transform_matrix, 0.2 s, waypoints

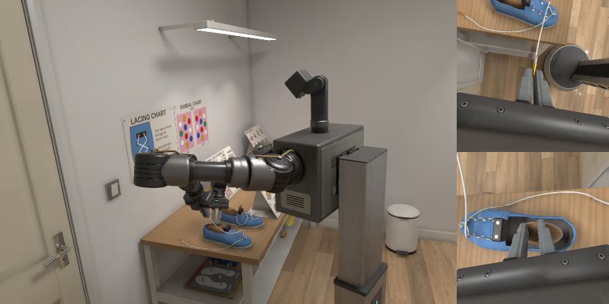R 593 52 98, -29 50 -82, 86 52 1, 17. L 419 259 272, 12 -43 -89, -96 -27 0, 5. Base. Camera -528 1070 852, 68 -69 -25, -73 -68 -7
right matrix: -0.427 0.856 -0.292 0.593 0.698 0.517 0.496 0.052 0.576 0.008 -0.818 0.098; gripper: 0.017
left matrix: 0.243 -0.962 0.125 0.419 -0.860 -0.273 -0.430 0.259 0.448 -0.003 -0.894 0.272; gripper: 0.005
base: 0.000 0.000 0.000

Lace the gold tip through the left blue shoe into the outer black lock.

right matrix: -0.425 0.857 -0.289 0.593 0.701 0.514 0.494 0.051 0.572 0.007 -0.820 0.093
left matrix: 0.245 -0.961 0.126 0.412 -0.862 -0.276 -0.426 0.298 0.444 -0.004 -0.896 0.213; gripper: 0.000
